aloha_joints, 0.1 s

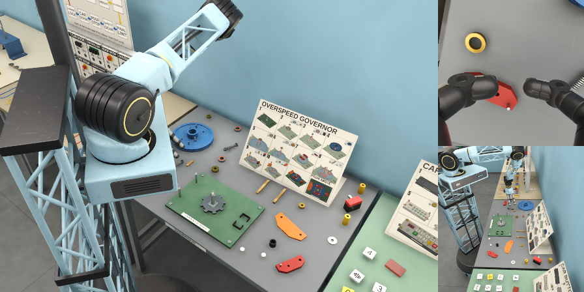R joints -46 82 41 110 79 -42 8, 132 533 59, 0 0 -100, 86 -51 0, 26, tips 0 -26 158, 30 123 159, 0 23 160, -30 120 161. Torso joints 810. Base. Camera 132 -741 1151, 17 73 -66, 97 -22 0
[-0.794, 1.432, 0.716, 1.922, 1.372, -0.727, 0.134, 0.17, 0.000, -0.026, 0.158, 0.030, 0.123, 0.159, 0.000, 0.023, 0.160, -0.030, 0.120, 0.161, 0.810, 0.000, 0.000, 0.000]

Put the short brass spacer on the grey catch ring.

[-0.826, 1.456, 0.737, 1.864, 1.413, -0.744, 0.178, 0.17, 0.000, -0.025, 0.158, 0.030, 0.125, 0.156, 0.000, 0.024, 0.160, -0.030, 0.123, 0.158, 0.810, 0.000, 0.000, 0.000]
